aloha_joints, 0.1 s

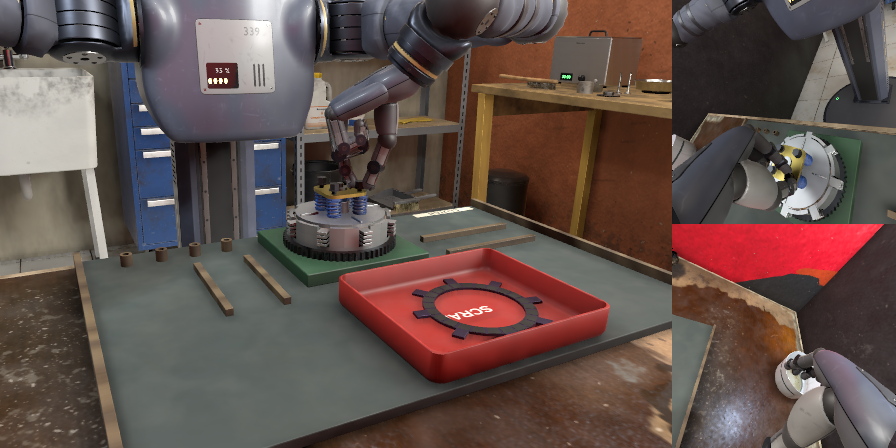R joints 110 69 -71 117 -102 107 -117, 461 -345 297, 0 0 -100, 92 -39 0, 96, tips 15 -12 123, 21 106 124, 4 106 125, -13 107 122, -28 104 102. L joints 96 32 -94 90 130 -78 -76, 465 60 109, 1 0 -100, 64 77 0, 0, tips 16 -38 124, 16 -58 125, 6 -45 63, -10 -42 56, -22 -42 51. Torso joints 520. Camera 1061 -232 268, -87 38 -31, 40 92 2
[1.673, 0.555, -1.642, 1.569, 2.275, -1.365, -1.324, 0.00, 0.016, -0.038, 0.124, 0.016, -0.058, 0.125, 0.006, -0.045, 0.063, -0.010, -0.042, 0.056, -0.022, -0.042, 0.051, 1.919, 1.213, -1.235, 2.038, -1.780, 1.859, -2.047, 1.00, 0.015, -0.012, 0.123, 0.021, 0.106, 0.124, 0.004, 0.106, 0.125, -0.013, 0.107, 0.122, -0.028, 0.104, 0.102, 0.520]

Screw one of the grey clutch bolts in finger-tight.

[1.642, 0.404, -1.606, 1.404, 2.273, -1.669, -1.689, 0.00, 0.016, -0.053, 0.119, 0.018, -0.045, 0.121, 0.006, -0.045, 0.063, -0.010, -0.042, 0.056, -0.021, -0.041, 0.051, 1.917, 1.215, -1.235, 2.039, -1.780, 1.857, -2.047, 1.00, 0.015, -0.012, 0.123, 0.021, 0.106, 0.124, 0.004, 0.106, 0.125, -0.013, 0.107, 0.122, -0.028, 0.104, 0.102, 0.520]
